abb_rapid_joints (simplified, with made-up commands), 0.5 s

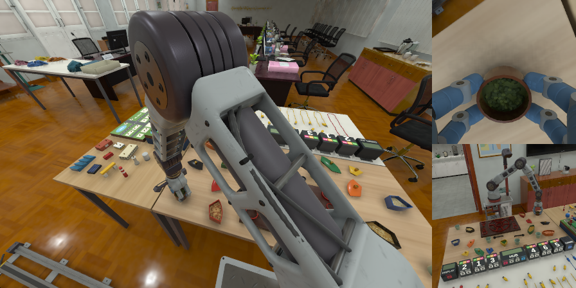R joints -57 49 104 0 27 -3, 546 463 32, 0 0 -100, 50 86 0, 41, tips 19 -28 146, 18 29 146, -18 29 146, -18 -28 146. Torso joints 477. Base. Head 15 42. Camera 258 212 654, 71 19 -67, 26 -97 0
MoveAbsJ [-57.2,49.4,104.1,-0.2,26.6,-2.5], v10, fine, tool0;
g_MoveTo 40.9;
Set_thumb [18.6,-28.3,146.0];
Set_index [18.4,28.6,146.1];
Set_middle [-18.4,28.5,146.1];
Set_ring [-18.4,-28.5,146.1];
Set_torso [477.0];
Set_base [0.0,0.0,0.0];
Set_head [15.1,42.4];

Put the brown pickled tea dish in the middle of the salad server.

MoveAbsJ [-52.7,41.8,112.8,-0.1,25.5,0.3], v150, fine, tool0;
g_MoveTo 25.9;
Set_thumb [18.4,-17.9,143.2];
Set_index [18.4,13.0,142.3];
Set_middle [-18.4,12.9,142.3];
Set_ring [-18.4,-12.8,142.3];
Set_base [0.0,0.2,0.0];
Set_head [15.2,42.3];
